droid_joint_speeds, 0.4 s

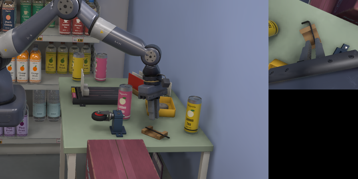R joints 19 57 54 -6 61 -145, 645 -227 77, 11 -13 -98, -79 -62 0, 13. Torso joints 515. Base. Camera 264 -1683 712, 19 92 -34, 98 -17 8

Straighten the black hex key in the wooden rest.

[0.01, 0.16, 0.00, 0.00, -0.17, 0.02, 0.93, 0.000, 0.000, 0.000, 0.000]
